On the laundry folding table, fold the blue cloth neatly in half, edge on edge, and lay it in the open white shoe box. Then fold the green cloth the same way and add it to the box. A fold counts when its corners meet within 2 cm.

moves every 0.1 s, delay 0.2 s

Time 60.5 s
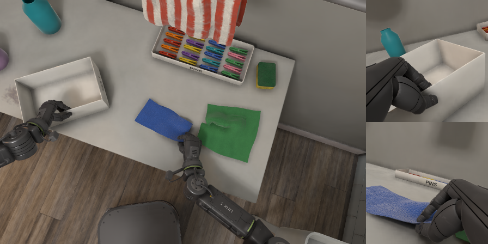C576 R499740300462574555534456583000t511522604i516531601m505538553r491536547l482535543e564709207 L405725318540589522516517403000t514469604i517458605m503460604r490462602l477431592e333671241

Lt500490496i499507497m500501499
Lt501500500i500501500m500501500r500501500
L500499499t500501500i500499500m500499500r500499500l500499500
Lt500501500i500498500m500498500r500498500l500498500
Lt500501500i500498500m500497500r500497500
Lt500502500i500497500m500497500r500496500l500497500
Lt499509500i500488500m500488501r499485502l500493499
Lt499514500i500485500m500483501r499479500l500490497
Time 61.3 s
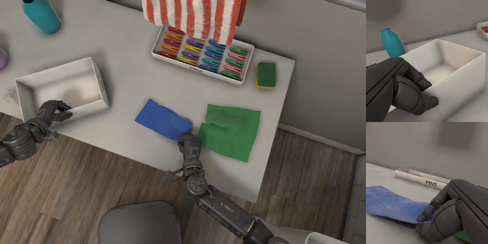C576 R499740300462574555534456583000t511522604i516531601m505538553r491536547l482535543e564709207 L405725318540589522516517403002t514472604i517456606m503458604r489461602l476429592e333671241

Lt499514500i500483499r500482500l501491496
Lt500508500i500489500m500488500r500490499
Lt500502500r501495499l500497499
Lr500496500
Ll499500500
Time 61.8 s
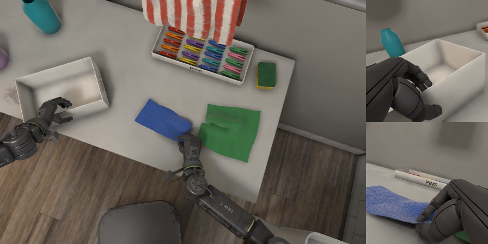C576 R499740300462574555534456583000t511522604i516531601m505538553r491536547l482535543e564709207 L405725318539589522516517403034t513486604i517438605m503440605r489440602l477420590e333671241

Lr500498500l500502501
Ll500503501
Ll501503501
L500495499l500504501
L500488499l500504502
L500479499l500504501
L500472499l500504501
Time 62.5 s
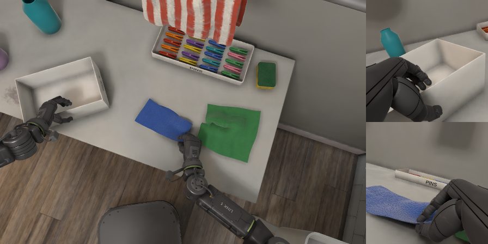C576 R499740300462574555534456583000t511522604i516531601m505538553r491536547l482535543e564709207 L405725318539589522516517403036t513485604i517436606m503436605r489436602l477422590e333671241

L500467499e499482496
L499465499l500504500e500480496
L499467499l500504500e501479496
L500470499l500505500
L500477499l500504500
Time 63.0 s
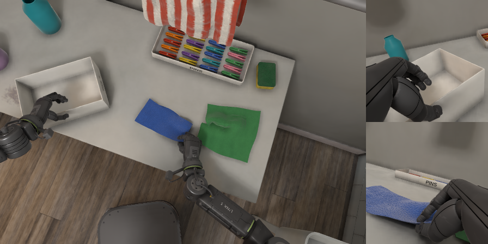C576 R499740300462574555534456583000t511522604i516531601m505538553r491536547l482535543e564709207 L405714318540589522516517403036t513485604i517436606m503436605r489436602l477428592e333665240

hold
hold
hold
hold
hold
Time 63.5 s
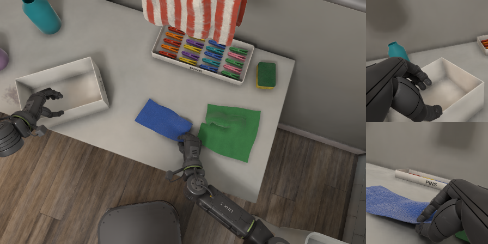C576 R499740300462574555534456583000t511522604i516531601m505538553r491536547l482535543e564709207 L405706318539589522516517403036t513485604i517436606m503436605r489436602l477434592e333660239

Lt500503501i500497501m500504499r500501500
Lt500510501i499488501m500516489r500510496l501506499
Lt500519500i497480499m501523476r501527479l504521493
Lt500521498i496479497m502522463r502529463l506533475
Lt500517498r501518463l504527462
Lr500504475l502513467
